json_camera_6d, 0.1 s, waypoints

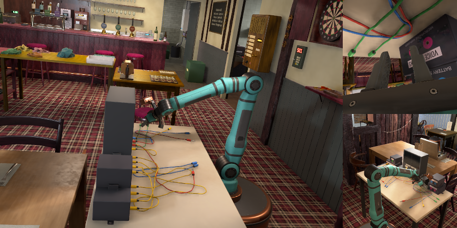R -172 68 1900, -62 49 62, -62 17 -76, 32. Camera 767, 12 -94 -32
{"arm": {"position": [-0.172, 0.068, 1.900], "rotation": [0.482, 0.853, -0.199, -0.624, 0.174, -0.762], "gripper": 0.032}}

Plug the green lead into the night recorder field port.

{"arm": {"position": [-0.172, 0.054, 1.950], "rotation": [0.338, 0.868, -0.363, -0.823, 0.086, -0.561], "gripper": 0.032}}
